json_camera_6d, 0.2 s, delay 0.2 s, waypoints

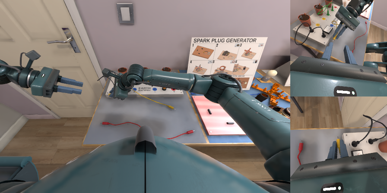R -172 -15 502, -66 32 68, -5 -92 38, 10. L -279 -37 407, 80 18 57, 29 73 -63, 36. Base. Head 0 49. Camera 442, 0 -66 -75
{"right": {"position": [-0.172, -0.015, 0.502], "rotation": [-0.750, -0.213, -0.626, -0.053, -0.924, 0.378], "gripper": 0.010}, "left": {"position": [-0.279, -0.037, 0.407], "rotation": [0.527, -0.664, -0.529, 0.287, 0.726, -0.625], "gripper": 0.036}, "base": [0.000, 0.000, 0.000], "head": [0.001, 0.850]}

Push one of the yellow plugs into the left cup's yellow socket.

{"right": {"position": [-0.168, -0.047, 0.503], "rotation": [-0.749, 0.048, -0.661, -0.266, -0.935, 0.234], "gripper": 0.000}, "left": {"position": [-0.278, -0.036, 0.407], "rotation": [0.532, -0.664, -0.526, 0.283, 0.724, -0.628], "gripper": 0.036}, "base": [0.000, 0.000, 0.000], "head": [0.001, 0.849]}
